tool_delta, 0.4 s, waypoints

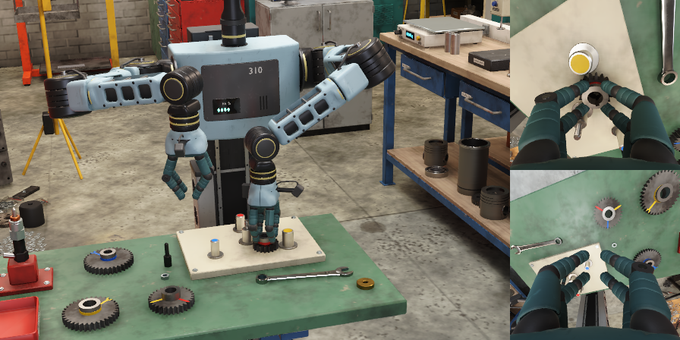R -156 571 1477, 0 100 0, -100 0 5, 14, tips 19 -15 131, 19 15 131, -19 15 131, -19 -15 131. L -4 744 1621, 0 100 0, -21 0 -98, 14, tips 19 15 129, 19 -15 130, -19 -16 130, -19 16 130. Base. Camera 796, -1 34 94, 100 4 0

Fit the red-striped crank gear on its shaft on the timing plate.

R500500500500500500501t500500500i500500500m500501500r500500500 L497502461499499498486t500494497i500513495m500513495r500485495 B500500500
